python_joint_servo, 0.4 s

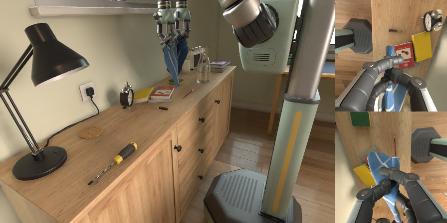R joints 143 19 -118 101 -71 46 -12, 491 -86 567, 1 1 -100, -100 1 -1, 0, tips 0 3 141, 23 -13 140, 0 16 150, -23 -12 140. L joints 147 16 -126 102 -63 50 -9, 488 94 562, -1 1 -100, 100 0 -1, 0, tips 0 -3 140, 23 13 140, 0 -16 149, -23 8 141. Torso joints 692. Base. Camera -34 970 667, 47 -77 -43, -86 -50 -6
right.servo_j([2.488, 0.324, -2.067, 1.758, -1.243, 0.807, -0.206])
right.gripper.move(0.000)
right.move_thumb(0.000, 0.003, 0.141)
right.move_index(0.023, -0.013, 0.140)
right.move_middle(0.000, 0.016, 0.150)
right.move_ring(-0.023, -0.012, 0.140)
left.servo_j([2.568, 0.282, -2.195, 1.788, -1.106, 0.867, -0.165])
left.gripper.move(0.000)
left.move_thumb(0.000, -0.003, 0.140)
left.move_index(0.023, 0.013, 0.140)
left.move_middle(0.000, -0.016, 0.149)
left.move_ring(-0.023, 0.008, 0.141)
torso.move(0.692)
base.move(0.000, 0.000, 0.000)

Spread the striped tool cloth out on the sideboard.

right.servo_j([2.488, 0.320, -2.070, 1.755, -1.247, 0.809, -0.210])
right.move_thumb(0.000, 0.019, 0.130)
right.move_index(0.023, -0.013, 0.139)
right.move_middle(0.000, -0.008, 0.140)
right.move_ring(-0.023, -0.013, 0.140)
left.servo_j([2.568, 0.283, -2.196, 1.789, -1.107, 0.867, -0.166])
left.move_thumb(0.000, -0.017, 0.130)
left.move_middle(0.000, 0.008, 0.140)
left.move_ring(-0.023, 0.008, 0.140)
